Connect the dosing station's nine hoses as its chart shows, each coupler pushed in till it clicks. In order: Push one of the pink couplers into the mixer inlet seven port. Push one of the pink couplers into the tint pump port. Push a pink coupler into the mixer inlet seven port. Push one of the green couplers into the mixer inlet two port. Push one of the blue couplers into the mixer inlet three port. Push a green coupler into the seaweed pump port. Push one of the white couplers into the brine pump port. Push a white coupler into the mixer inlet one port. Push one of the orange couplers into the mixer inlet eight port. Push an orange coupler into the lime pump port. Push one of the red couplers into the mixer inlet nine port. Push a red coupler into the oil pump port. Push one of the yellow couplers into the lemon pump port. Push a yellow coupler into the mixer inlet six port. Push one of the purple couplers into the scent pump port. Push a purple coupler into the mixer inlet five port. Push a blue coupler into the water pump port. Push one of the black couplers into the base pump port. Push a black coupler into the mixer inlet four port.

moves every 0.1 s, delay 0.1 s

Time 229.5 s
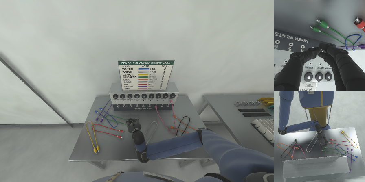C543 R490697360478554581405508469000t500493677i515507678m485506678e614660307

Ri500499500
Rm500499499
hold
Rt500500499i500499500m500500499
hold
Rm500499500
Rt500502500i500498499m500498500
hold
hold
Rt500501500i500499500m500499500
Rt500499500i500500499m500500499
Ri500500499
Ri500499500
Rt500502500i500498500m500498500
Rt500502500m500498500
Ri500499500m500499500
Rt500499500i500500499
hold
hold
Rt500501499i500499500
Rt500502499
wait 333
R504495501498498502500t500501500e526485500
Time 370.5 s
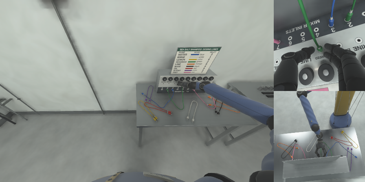C543 R639677466503560580407473524026t500475677i515524679m485524678e673600296

Rt500505500i500494500m500495500
Rt500505500i500494500m500495500
Rt500505500i500494500m500495500
Rt500501500i500498499m500494500
Rm500494500
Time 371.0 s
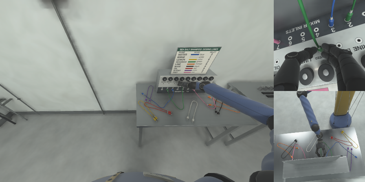C543 R639677466503560580407473524011t500482677i515516679m485516678e673600296

Rm500494500
Rt500507498i500494498m500496498
hold
hold
R499498500m500496498
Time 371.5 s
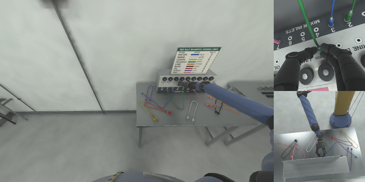C543 R639677466503560580407473524007t500483677i515514678m485513678e673600296

R499498502
R499498504
R499498506
R499499507
R499499508m500497499
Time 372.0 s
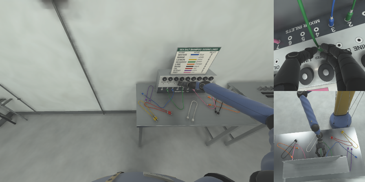C543 R639677467503561580407473524007t500483677i515513677m485512677e673601297

R499499510
R499499511
R499499510
hold
hold
R499499504t500504499i500497500
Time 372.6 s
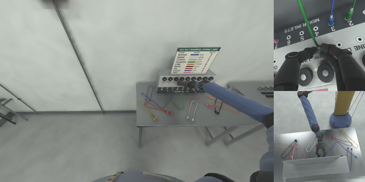C543 R639677469503561579407473524007t500482677i515513677m485511677e672601299

R499499501t500501500i500499500m500499500
R499499500t500499500i500501500m500501500
R499499499t500497500i500503500m500503500
R499499497t500496500i500504500m500505500
R499499495t500494499i500506500m500509500
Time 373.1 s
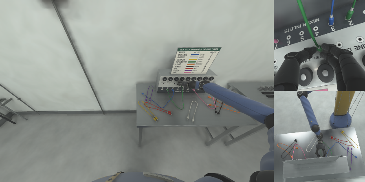C543 R639677468503560580407473524012t500479677i515516677m485512677e672601297

R498497493i500509501m500511501
R498495490i500507501
R499493484
R500491479500499500500
R499484474500494500500
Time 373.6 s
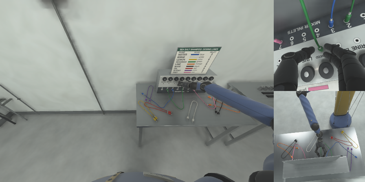C543 R639676462503560580407473524027t500474677i515524678m485524678e675600293

R498479469500489500500e519478475
R498484468500485500500
R496494469500482500500
R495501472500481500500
R495504474500481501500
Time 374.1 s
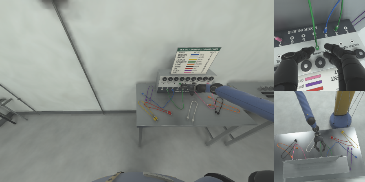C543 R637671446482560578403474498027t500474676i515524678m485524678e685589278

R495506473500481501500
R494507471500481501500
R494507470500481500500
R494507470500481500500
R494507469500480501500
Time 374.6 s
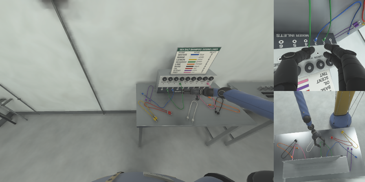C543 R634675432460560569409474469027t500474676i515524678m485524678e688585272

R493508469499480501500
R493508469499481500500
R493507469500481500500
R493507468500481500500
R493507469499481501500
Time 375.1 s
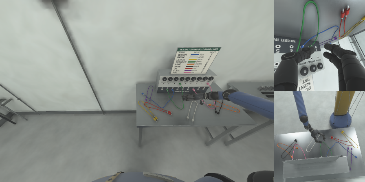C543 R630680415438560551425474439027t500474676i515524678m485524678e689582268

R493508470499481501500
R492508471500481500500
R493507473500481500500e495500519
R494505477499481500500
R496502486499484500500
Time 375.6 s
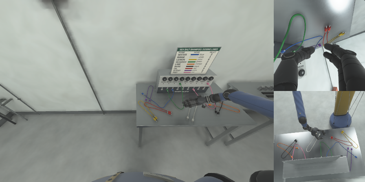C543 R626684399425560527449474418027t500474676i515524678m485524678e688581272

R497500494499488500500
hold
hold
hold
hold
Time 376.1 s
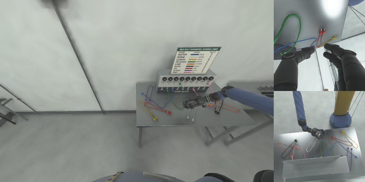C543 R626685396422560517461473412027t500474676i515524678m485524678e686581279

hold
hold
B503498500
B510492500
B520483500
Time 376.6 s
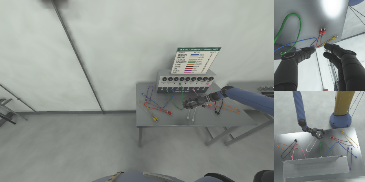C543 R626684397422560517461473412027t500474676i515524678m485524678e687582281

B529476500
B536470500
B540467500
B540468500
B536471500
